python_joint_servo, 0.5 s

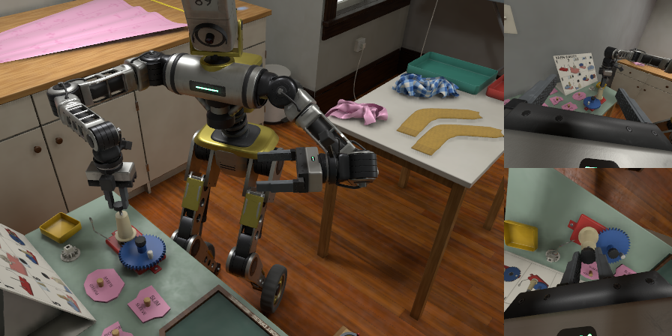R joints 89 26 -85 89 -91 95 -137, 473 -89 151, 0 0 -100, -34 94 0, 26. L joints 30 56 9 92 130 -79 125, 455 311 359, 36 -93 -7, -93 -35 -9, 110. Torso joints 343. Base. Camera 1176 589 931, -74 -31 -59, -39 92 0
right.servo_j([1.556, 0.457, -1.476, 1.561, -1.586, 1.660, -2.384])
right.gripper.move(0.026)
left.servo_j([0.521, 0.977, 0.160, 1.608, 2.266, -1.386, 2.186])
left.gripper.move(0.110)
torso.move(0.343)
base.move(0.000, 0.000, 0.000)

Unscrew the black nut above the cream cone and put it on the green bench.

right.servo_j([1.572, 0.604, -1.503, 1.756, -1.555, 1.642, -1.712])
right.gripper.move(0.000)
left.servo_j([0.532, 0.981, 0.155, 1.607, 2.268, -1.386, 2.194])
torso.move(0.340)
